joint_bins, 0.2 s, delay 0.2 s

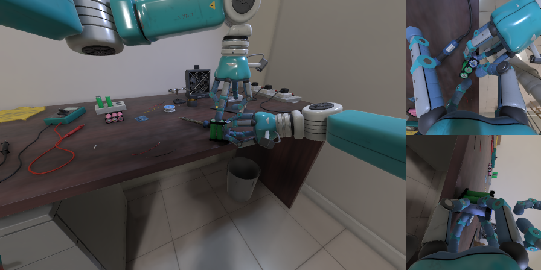R joints 60 -8 -25 31 97 -63 -45, 507 171 797, -13 94 -31, 68 31 66, 24, tips 0 -18 123, 19 0 123, 0 19 123, -19 0 123. L joints 71 42 -56 90 -102 99 -23, 504 177 865, 0 1 -100, 14 -99 -1, 14, tips 0 14 112, 94 0 111, 0 -13 111, -94 0 111. Torso joints 374. Camera 155 47 991, 74 45 -49, 52 -86 0

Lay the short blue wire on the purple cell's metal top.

128 128 128 128 128 128 128 17 128 128 128 128 128 128 128 128 128 128 128 128 129 128 128 128 129 129 128 26 128 128 128 128 128 128 128 128 128 128 128 128 128
